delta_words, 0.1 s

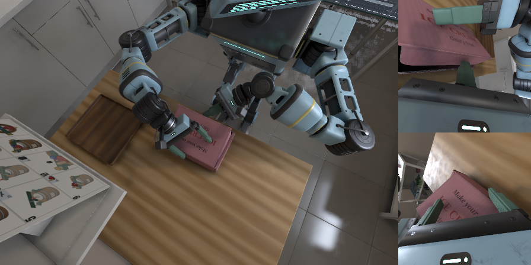R -53 616 184, 57 74 -35, -81 47 -34, 107. L -9 595 300, -82 54 -18, -53 -61 60, 0. Base. Camera 717, -6 93 36, 100 6 0

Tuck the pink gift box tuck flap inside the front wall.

R down 12 tipaway 1 close 1 L down 13 near 1 tipaway 0 open 1 B500500500
